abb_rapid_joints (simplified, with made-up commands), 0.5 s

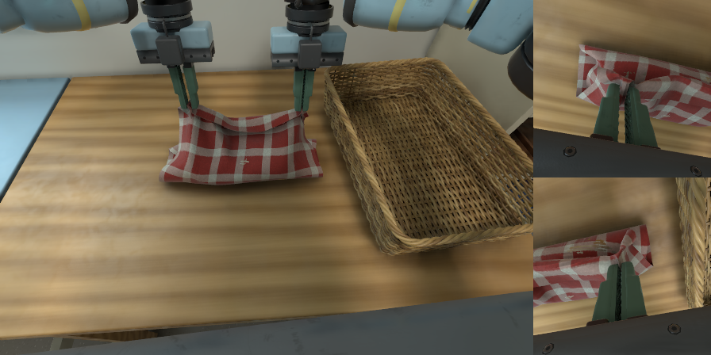R joints 128 17 -95 65 -72 98 -127, 579 -113 117, -23 1 -97, -8 -100 0, 2. L joints 132 9 -104 54 114 -97 39, 598 89 125, -23 1 -97, -8 -100 1, 8. Torso joints 351. Base. Camera 204 -8 439, 56 -6 -83, -11 -99 0
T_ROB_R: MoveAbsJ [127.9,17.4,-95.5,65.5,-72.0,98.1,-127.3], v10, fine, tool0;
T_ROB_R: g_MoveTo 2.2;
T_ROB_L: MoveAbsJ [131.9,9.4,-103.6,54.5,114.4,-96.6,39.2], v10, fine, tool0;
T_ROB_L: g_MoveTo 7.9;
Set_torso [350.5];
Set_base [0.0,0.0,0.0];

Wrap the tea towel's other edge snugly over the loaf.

T_ROB_R: MoveAbsJ [122.2,11.1,-97.1,52.4,-75.1,95.7,-134.6], v150, fine, tool0;
T_ROB_R: g_MoveTo 0.0;
T_ROB_L: MoveAbsJ [124.0,2.0,-104.2,37.4,110.2,-95.2,30.0], v150, fine, tool0;
T_ROB_L: g_MoveTo 6.2;
Set_base [-0.1,0.0,0.0];
